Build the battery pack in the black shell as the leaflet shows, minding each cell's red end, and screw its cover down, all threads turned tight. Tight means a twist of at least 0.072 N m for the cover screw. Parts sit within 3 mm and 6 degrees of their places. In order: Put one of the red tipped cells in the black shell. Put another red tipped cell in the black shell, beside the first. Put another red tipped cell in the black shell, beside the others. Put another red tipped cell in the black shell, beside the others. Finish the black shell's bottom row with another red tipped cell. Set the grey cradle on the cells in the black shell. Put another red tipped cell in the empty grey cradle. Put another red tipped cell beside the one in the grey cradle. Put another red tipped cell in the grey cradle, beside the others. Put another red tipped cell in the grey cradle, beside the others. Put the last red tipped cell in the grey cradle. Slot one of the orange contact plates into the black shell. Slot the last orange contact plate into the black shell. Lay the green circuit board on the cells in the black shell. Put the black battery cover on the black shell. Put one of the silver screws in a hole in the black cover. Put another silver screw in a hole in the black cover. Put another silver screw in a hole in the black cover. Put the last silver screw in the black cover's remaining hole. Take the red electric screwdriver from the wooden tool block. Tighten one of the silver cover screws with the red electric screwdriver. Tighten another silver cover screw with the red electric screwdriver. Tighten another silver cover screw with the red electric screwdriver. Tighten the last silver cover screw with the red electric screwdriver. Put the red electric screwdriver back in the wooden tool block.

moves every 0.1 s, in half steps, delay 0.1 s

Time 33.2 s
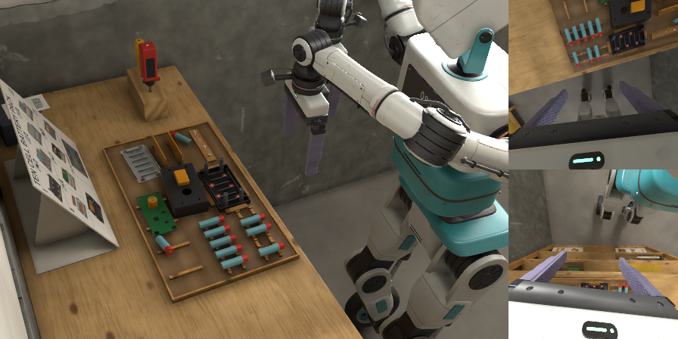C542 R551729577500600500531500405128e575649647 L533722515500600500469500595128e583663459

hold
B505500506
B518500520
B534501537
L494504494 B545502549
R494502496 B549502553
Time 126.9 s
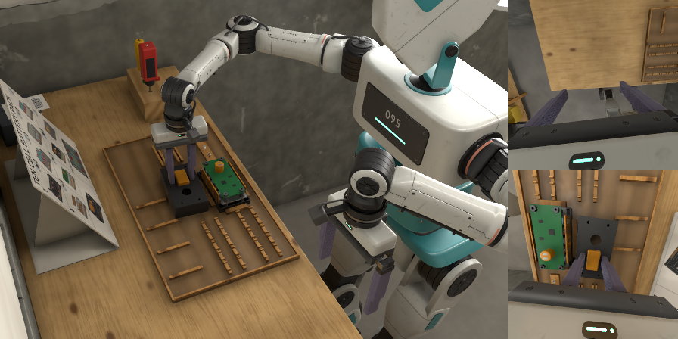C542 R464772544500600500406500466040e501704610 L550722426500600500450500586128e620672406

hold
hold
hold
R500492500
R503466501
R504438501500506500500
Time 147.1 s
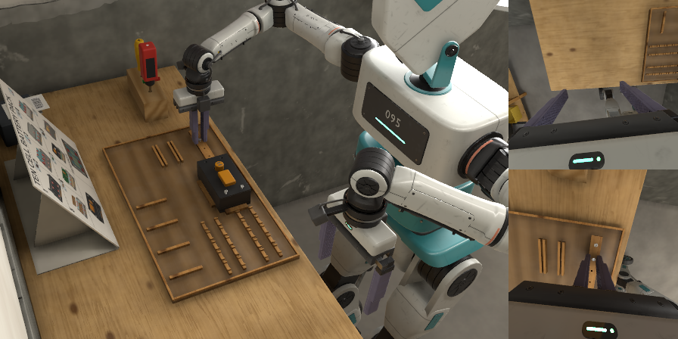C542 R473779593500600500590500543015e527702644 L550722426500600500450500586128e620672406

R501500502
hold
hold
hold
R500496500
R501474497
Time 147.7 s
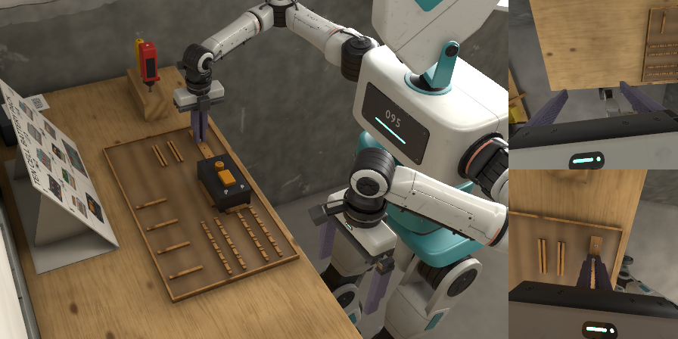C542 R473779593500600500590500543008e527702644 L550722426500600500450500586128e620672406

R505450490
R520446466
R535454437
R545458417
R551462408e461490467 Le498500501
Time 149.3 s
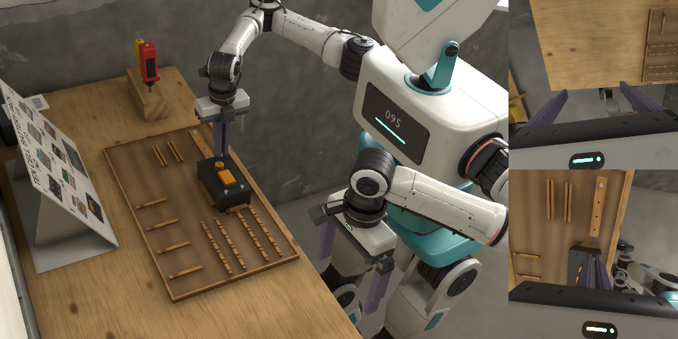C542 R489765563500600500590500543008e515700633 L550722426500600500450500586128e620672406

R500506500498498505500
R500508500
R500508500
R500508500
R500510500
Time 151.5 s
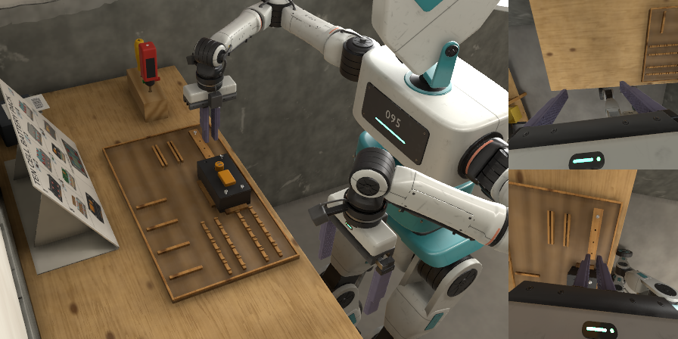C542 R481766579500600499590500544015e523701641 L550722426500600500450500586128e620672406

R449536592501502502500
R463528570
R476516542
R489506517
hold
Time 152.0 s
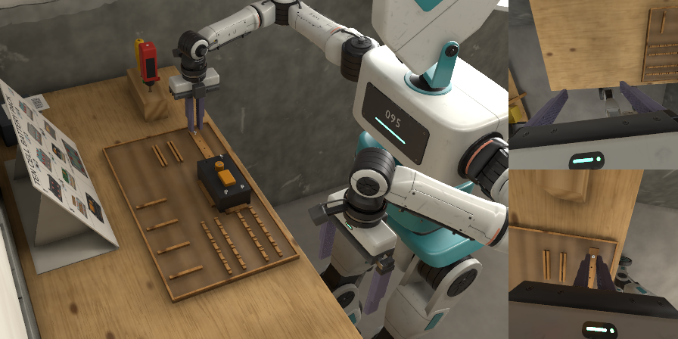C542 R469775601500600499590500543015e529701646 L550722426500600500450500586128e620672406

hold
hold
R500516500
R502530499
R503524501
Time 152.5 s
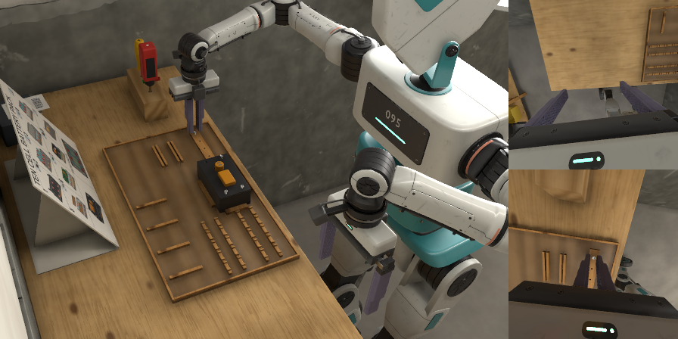C542 R469777601500600500590500543015e529702646 L550722426500600500450500586128e620672406

R500508500500500500491
hold
R500500500
hold
hold
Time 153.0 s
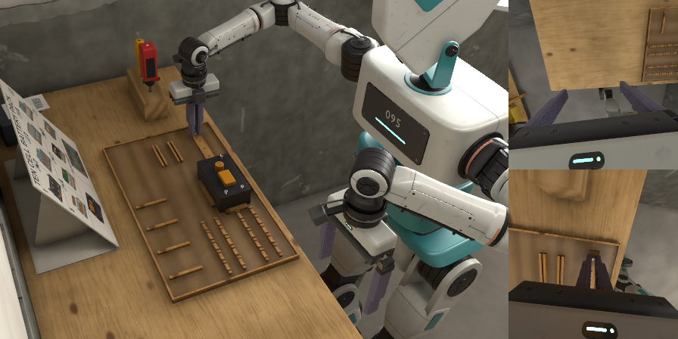C542 R469779601500600500590500543009e529702645 L550722426500600500450500586128e620672406

hold
R500496500
R501476497
R501454491
R508450468
R514458438
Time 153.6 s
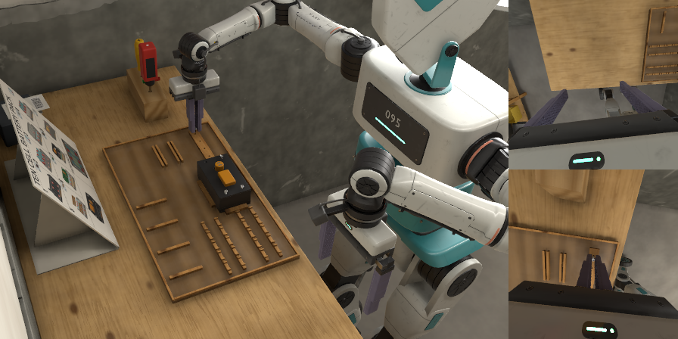C542 R469774600500600500590501543008e529701646 L550722426500600500450500586128e620672406

R521466414
R525470400e455492463 Le500500500
R527472395
R525472396
R524480405
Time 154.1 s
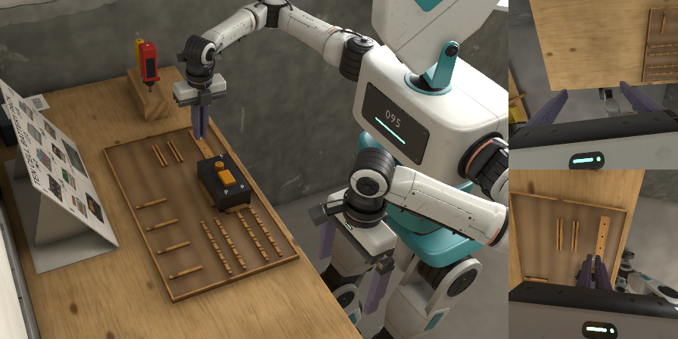C542 R475764576499600500590501543008e519700637 L550722426500600500450500586128e620672406

R521488421
R514506449
R506524475
R501520491
hold
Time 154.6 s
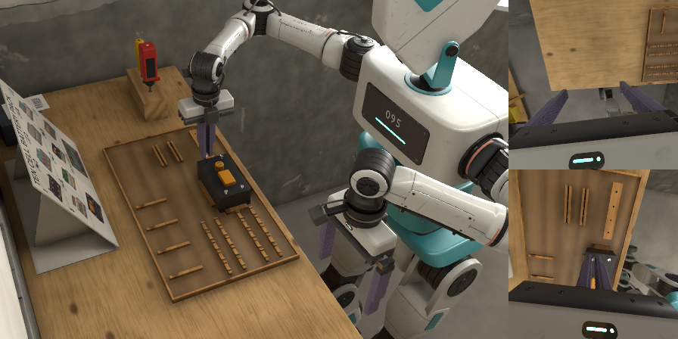C542 R479763559499600500590500543008e510700627 L550722426500600500450500586128e620672406

R500500500
hold
hold
R499504498499498503500
R499506498496498506500
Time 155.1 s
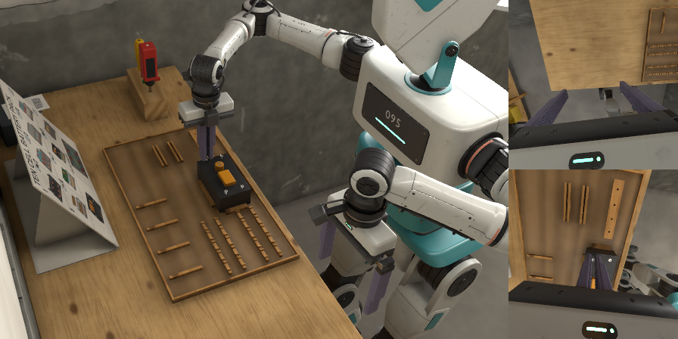C542 R479765558499600499590501543008e510700627 L550722426500600500450500586128e620672406

R500506500
R500506500
R500508500
R500510500
R501510502
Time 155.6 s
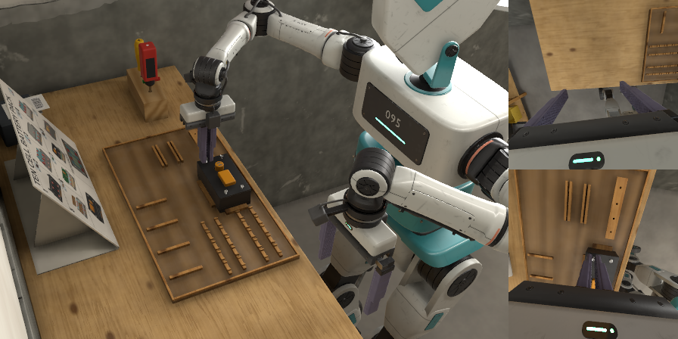C542 R479767558497600498590504544008e511701628 L550722426500600500450500586128e620672406

R500508500
R500504500
hold
hold
R500500500500500500507
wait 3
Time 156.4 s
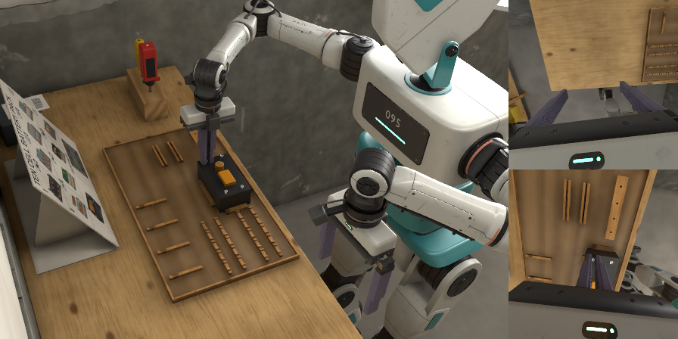C542 R479768558497600498590503544008e511701628 L550722426500600500450500586128e620672406

hold
hold
R500486500502500499500
R499460503503500497500
R488442521505500496540
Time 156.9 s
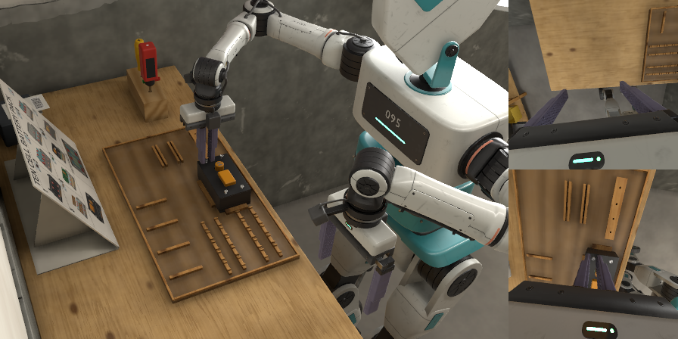C542 R479766558498600499590503544015e511701628 L550722426500600500450500586128e620672406

R473440550506502498540
R457442572507502502526
R445444587508500504500
R443446592508500504500
R441448592508502504500e513484512
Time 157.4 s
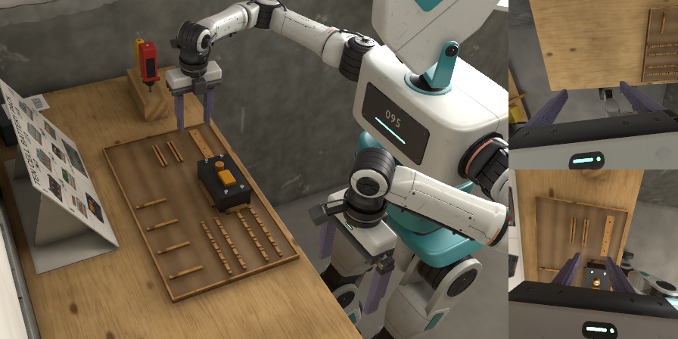C542 R470751573498600504590501543062e514698631 L550722426500600500450500586128e620672406

R441448592508502504500
R441448592508502506500
R441448592510500505500
R441446592510500505500
R441446592508502506500
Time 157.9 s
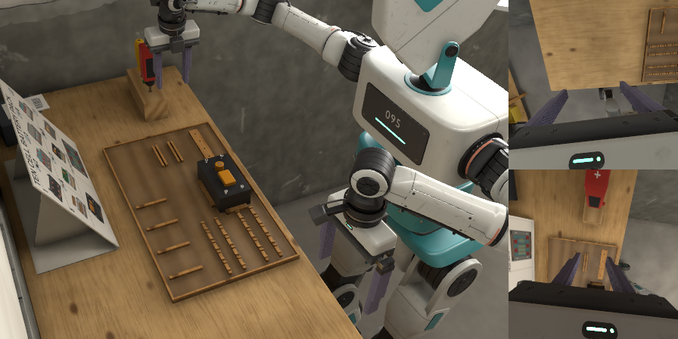C542 R455736599495599510591500542062e515694633 L550722426500600500450500586128e620672406

R439446593508502506500
R442452588510500505500
R448458577510500505500
R460478561508500506500
R475506536
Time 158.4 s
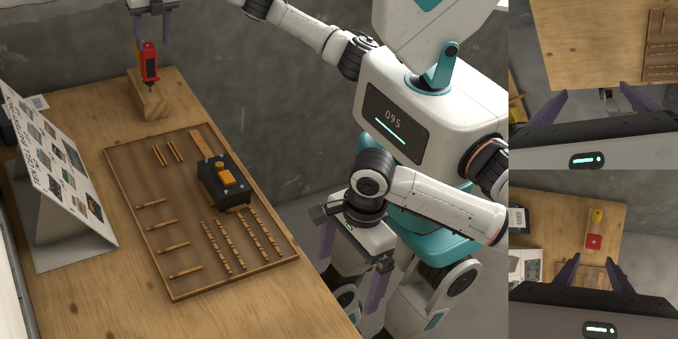C542 R439722625492598516591500541062e511688627 L550722426500600500450500586128e620672406

R487518517
R494512506503502503500
hold
hold
R497518503504500501500
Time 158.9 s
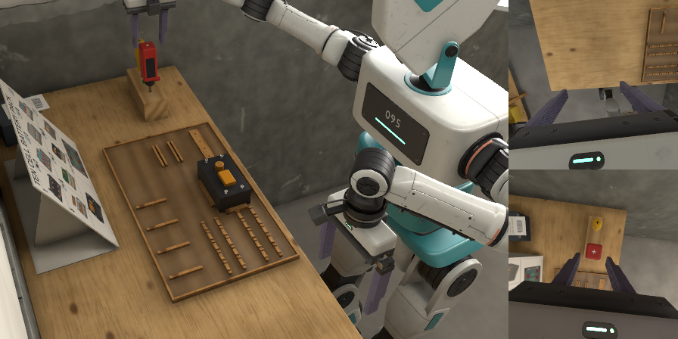C542 R436724629490598518591501541062e511689626 L550722426500600500450500586128e620672406

R493540509507502502500
R492562513505502502500
R491574516
R491580518
R491578518e509516514
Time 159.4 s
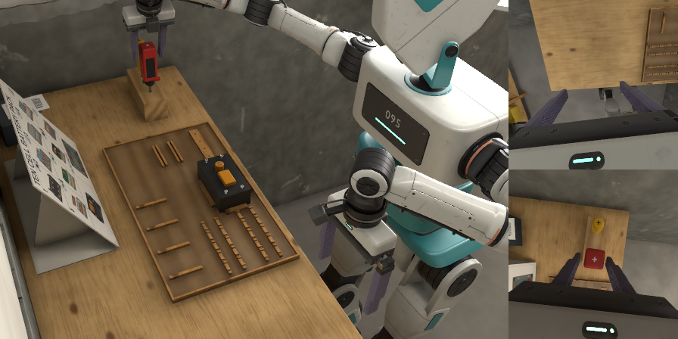C542 R434739632490597522592501540062e512694629 L550722426500600500450500586128e620672406

R493564515
R495546510498500501460
R498524505498500501460
R498506501501500502460
R500500500500500500460
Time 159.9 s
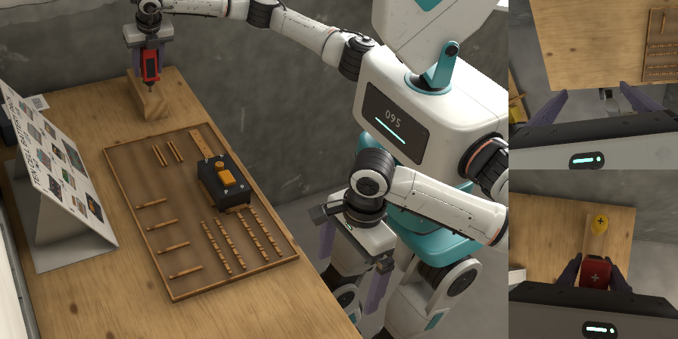C542 R433752635490597522592501540054e514697631 L550722426500600500450500586128e620672406

R500500500500500500490
R499500498500500500490
R499494498500500500490
R501468497
R501436497497500499500
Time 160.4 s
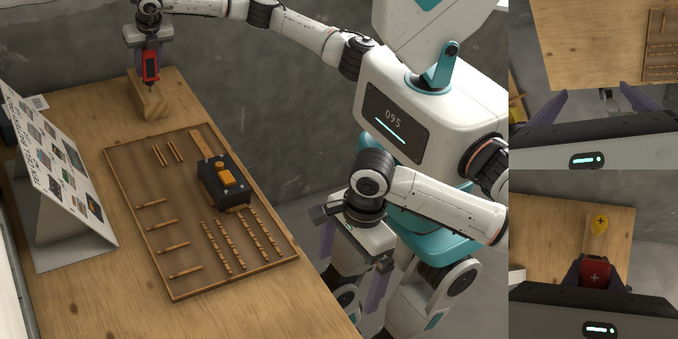C542 R433751635490597522592500540042e513697631 L550722426500600500450500586128e620672406

R502412495495500498500
R506408492495498498500
R512436481495494498500
R520470467497486497500
R534490439499470496500
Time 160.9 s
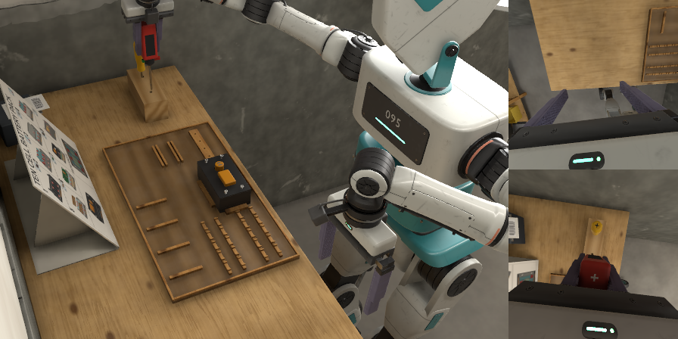C542 R434733633491598519591501542042e511691628 L550722426500600500450500586128e620672406

R550496413497458497500
R563498400497450497500
R566498392496446495500
R565500389496446495500
R565500389497446497500e509496507
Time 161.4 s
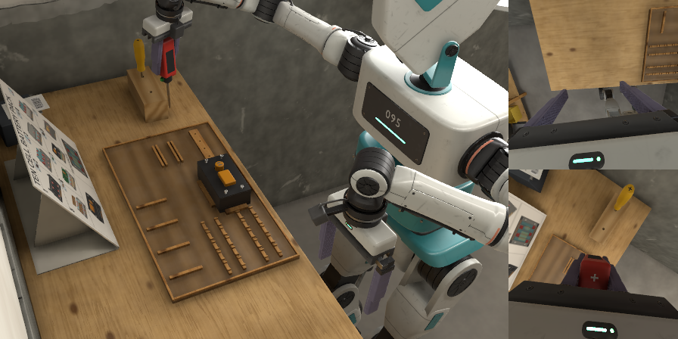C542 R449731606486598512563500578042e517694635 L550722426500600500450500586128e620672406

R565498389497446499500
R567496388497446499500
R565500389498444501500
R563500389499446503500
R559498397501450502500
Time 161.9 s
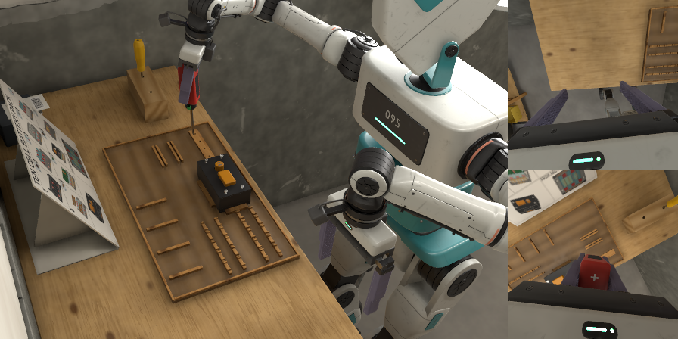C542 R467732576481598503516500599042e516693634 L550722426500600500450500586128e620672406

R553500408501454502500
R537510436498468501500
R522518465498484501500
R509512484498492501500
R502504495
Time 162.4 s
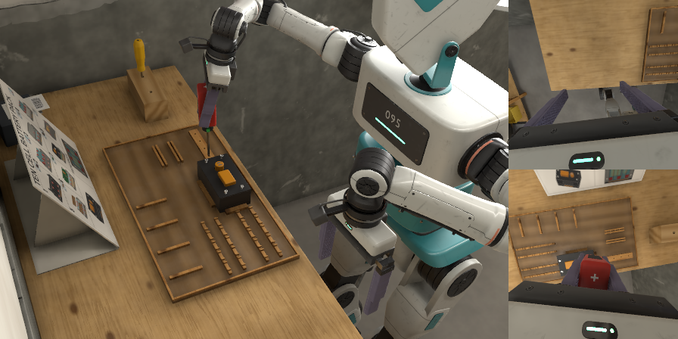C542 R477734558479598497487500599042e511692628 L550722426500600500450500586128e620672406

R499498498499500498500
R500498500
hold
R496502499499500503500
R493504498498500505500
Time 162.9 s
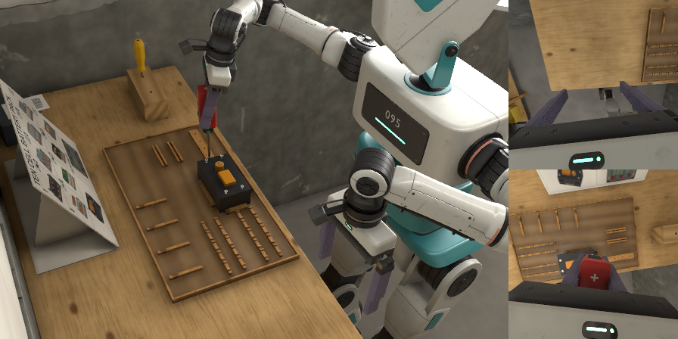C542 R477735558479598497485500599042e511693628 L550722426500600500450500586128e620672406

R495506498
R499508498
R500512500
R500518500
R500520500500500500500
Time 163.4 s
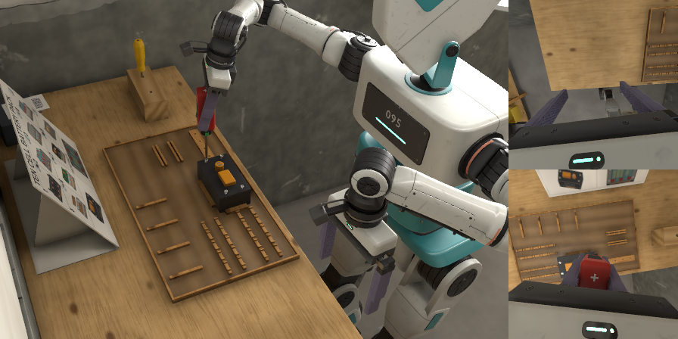C542 R476736557477597496485501599042e512693629 L550722426500600500450500586128e620672406

hold
R500522500
hold
R502522499
hold
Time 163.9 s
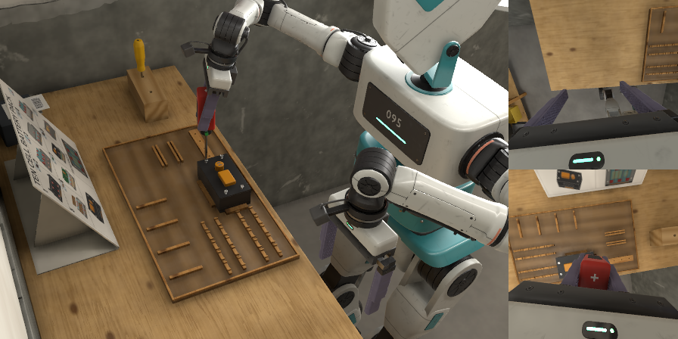C542 R476736558476597497485499599042e512693628 L550722426500600500450500586128e620672406

hold
R498522501
hold
R501522497
hold
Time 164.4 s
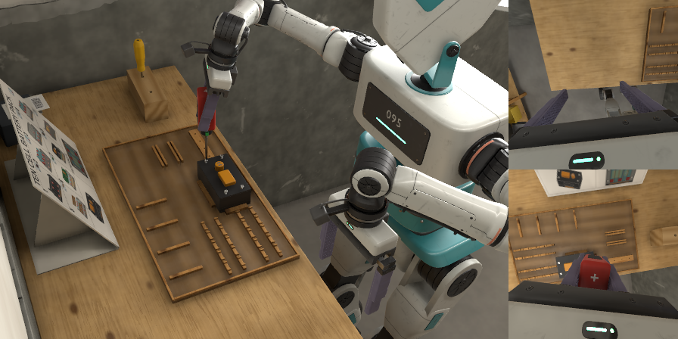C542 R477736558476597497485499599042e512694629 L550722426500600500450500586128e620672406

R498522501
hold
hold
R499520498
hold
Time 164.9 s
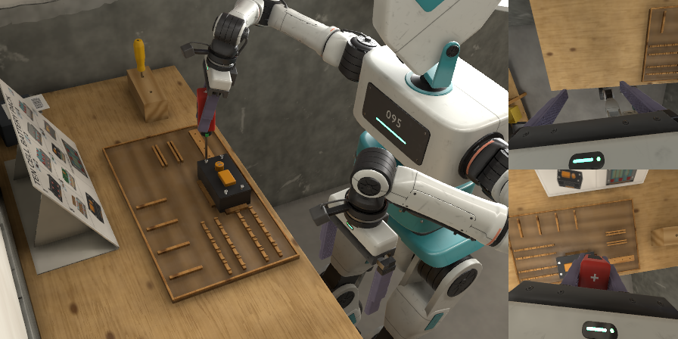C542 R476737557476597497485500599042e512694629 L550722426500600500450500586128e620672406

hold
R500520500
hold
hold
R500520500
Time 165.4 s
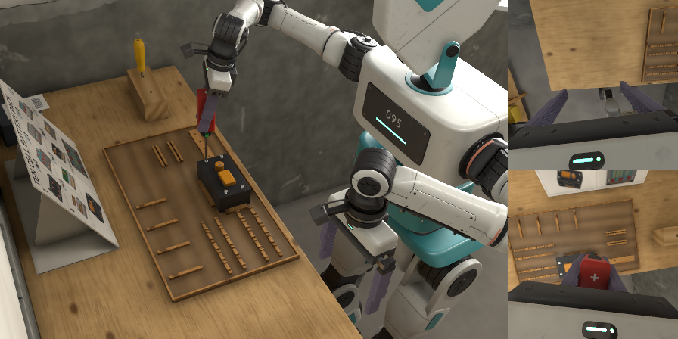C542 R476737557476597497485500599042e512694629 L550722426500600500450500586128e620672406

hold
hold
hold
hold
hold
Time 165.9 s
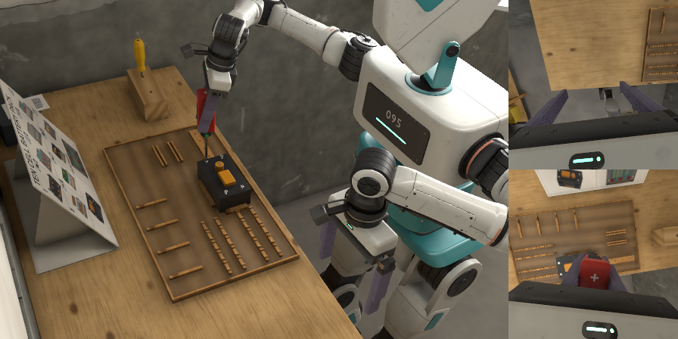C542 R476737558476597497485500599042e512694629 L550722426500600500450500586128e620672406

hold
hold
hold
R500516500497500499500
R499512498497494499500
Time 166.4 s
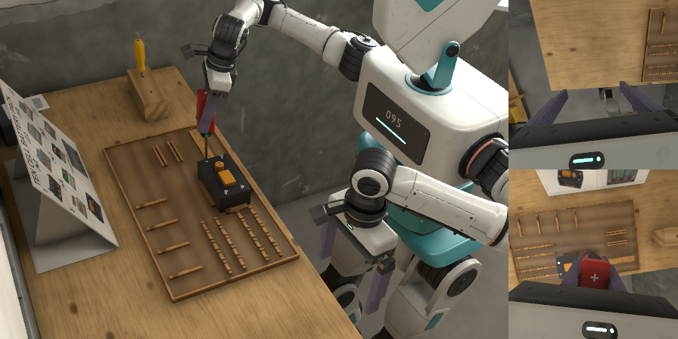C542 R476738557476597496484500599042e512694629 L550722426500600500450500586128e620672406

R501508497497488499500
R501502497497490499500
R501496497497494499500
R500492500
R499486498e503488501
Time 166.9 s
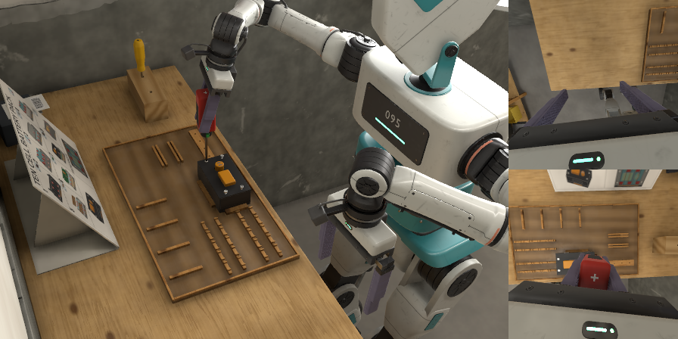C542 R476738557477597494474500597042e513694630 L550722426500600500450500586128e620672406

R501480497
R501478497
R500484500
hold
hold
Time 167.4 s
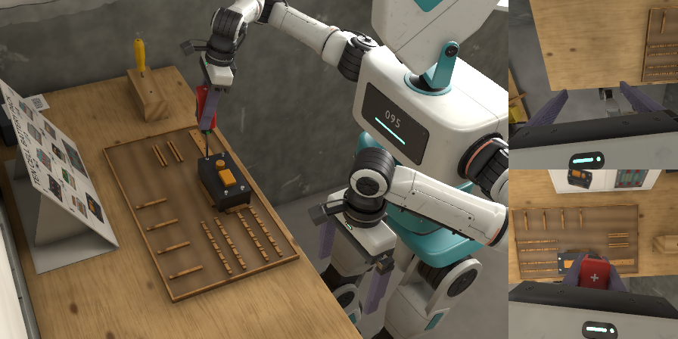C542 R477735557478597493475501597042e513693630 L550722426500600500450500586128e620672406

hold
hold
R500500500
R500504500
R500506500
R503510501
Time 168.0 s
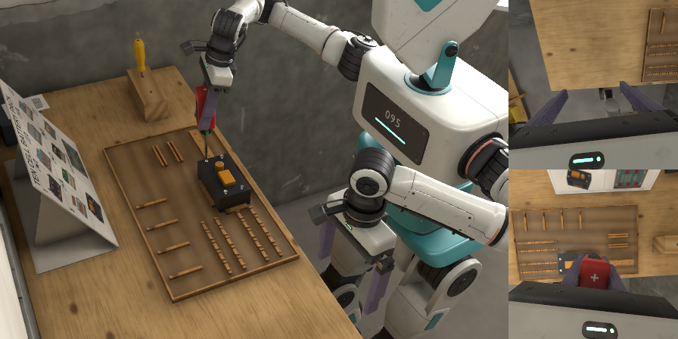C542 R476735557477597493475501597042e513693630 L550722426500600500450500586128e620672406

R503512501
R502508499
R502506499
hold
hold
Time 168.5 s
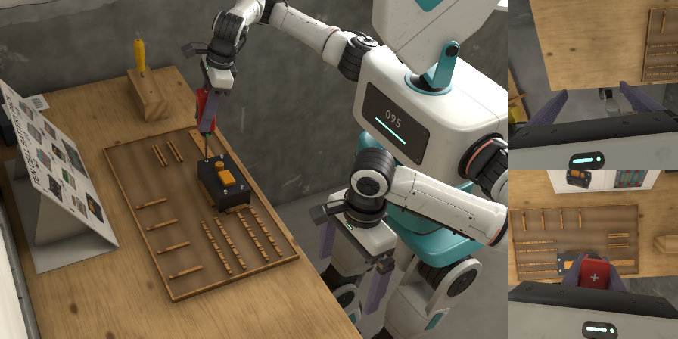C542 R476737557477597493475501597042e513693630 L550722426500600500450500586128e620672406

hold
hold
hold
hold
hold
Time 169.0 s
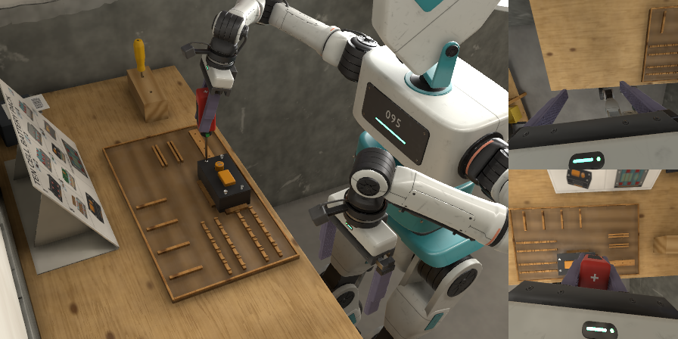C542 R476737557477597493475501597042e513693630 L550722426500600500450500586128e620672406

hold
hold
hold
hold
hold
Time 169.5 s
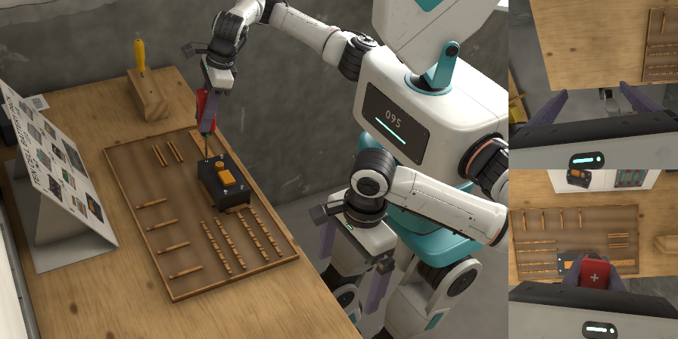C542 R477737557477597493475501597042e513693630 L550722426500600500450500586128e620672406

hold
hold
hold
hold
hold
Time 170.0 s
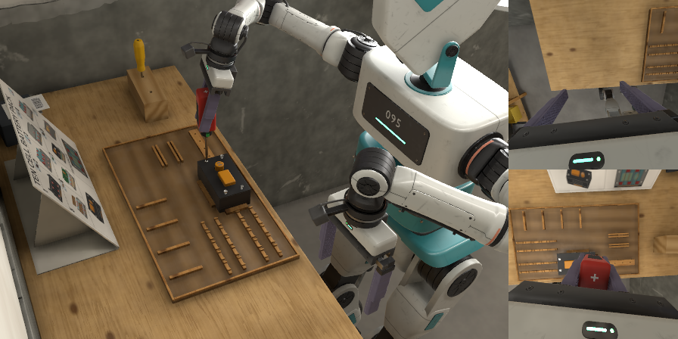C542 R477737557477597493475501597042e513693630 L550722426500600500450500586128e620672406

hold
hold
hold
hold
hold
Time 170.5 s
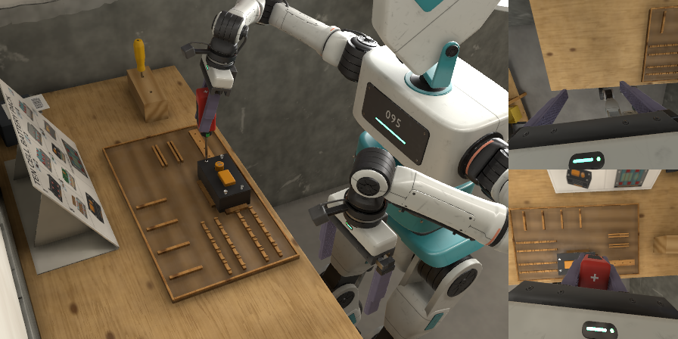C542 R477737557477597493475501597042e513693630 L550722426500600500450500586128e620672406

hold
hold
hold
hold
hold
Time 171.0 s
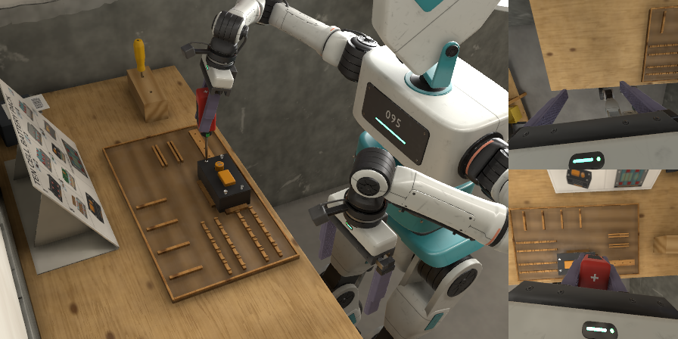C542 R477737557477597493475501597042e513693630 L550722426500600500450500586128e620672406

hold
hold
hold
hold
hold
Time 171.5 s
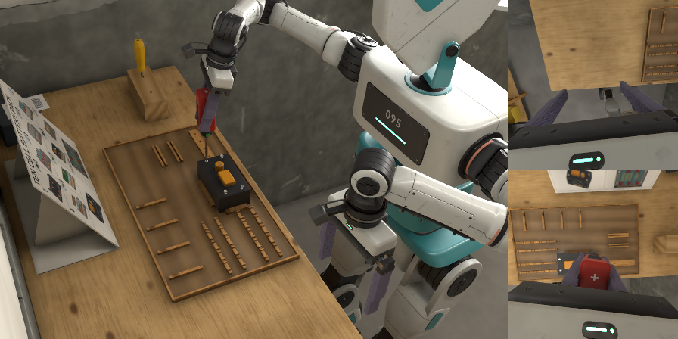C542 R477737557477597493475501597042e513693630 L550722426500600500450500586128e620672406

hold
hold
hold
hold
hold
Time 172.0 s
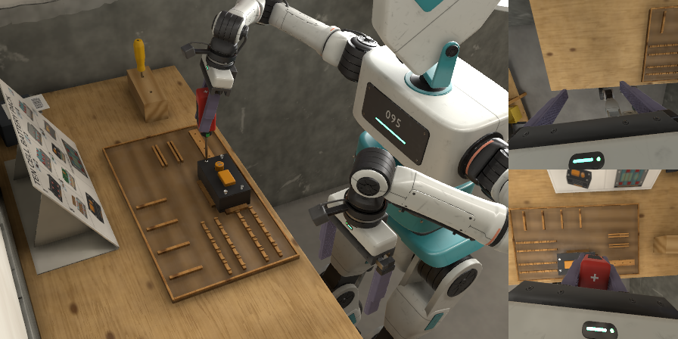C542 R477737557477597493475501597042e513693630 L550722426500600500450500586128e620672406

hold
hold
hold
hold
hold
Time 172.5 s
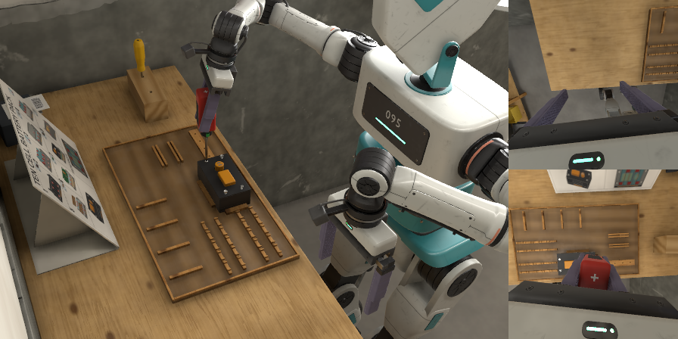C542 R477737557477597493475501597042e513693630 L550722426500600500450500586128e620672406

hold
hold
hold
hold
hold
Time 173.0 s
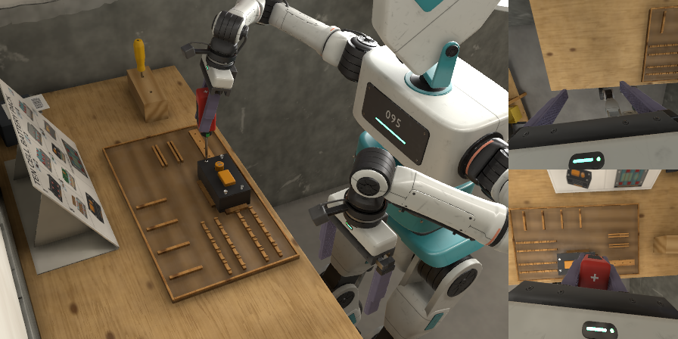C542 R477737557477597493475501597042e513693630 L550722426500600500450500586128e620672406

hold
hold
R500502500
R500498500502502499500
R500496500500504500500
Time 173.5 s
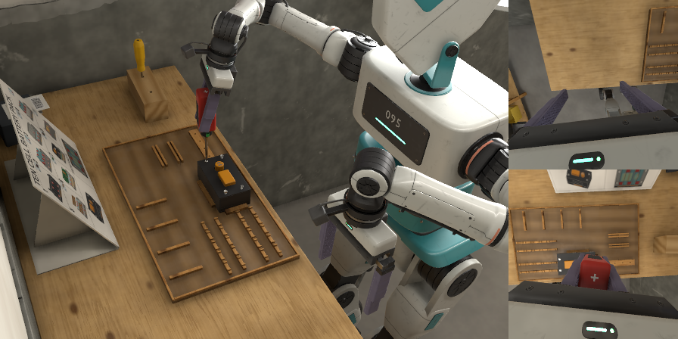C542 R477737557477597493475501597042e513693630 L550722426500600500450500586128e620672406

R500494500500504500500
R501492502500504500500
R500494500500506500500
R500496500500506500500
R500496500500506500500
